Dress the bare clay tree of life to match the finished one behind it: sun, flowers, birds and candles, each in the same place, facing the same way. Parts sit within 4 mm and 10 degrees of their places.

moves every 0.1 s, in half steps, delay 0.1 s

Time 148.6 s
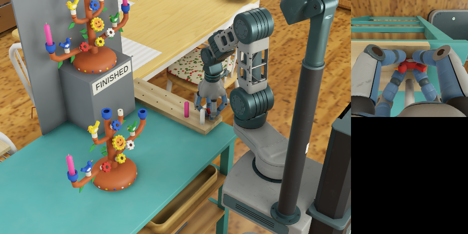C538 R529795635500600500513500401023t500479656i520500657m500521657r480500657e555678592

R500478500
R500464500500502500500r512500494
R500456500500504500500
R493440500502510501500
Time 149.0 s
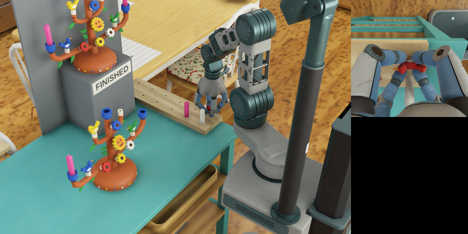C538 R529789635500600500512500401022t500480656i519500657m500520656r480500656e558678587

R481420499502516504500e517502444
R470408494503522509500
R458406490504526512500
R450410488505530513500
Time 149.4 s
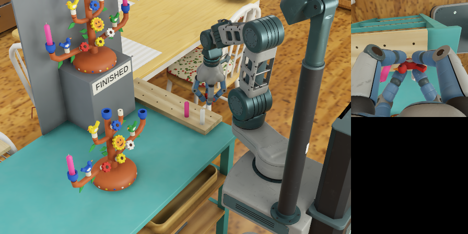C538 R524772634495600503498503400022t500480656i519500657m500520656r480500656e562679574

R443414485506532516500
R437420478505532521500
R438428474504532519500
R437434471502532518500
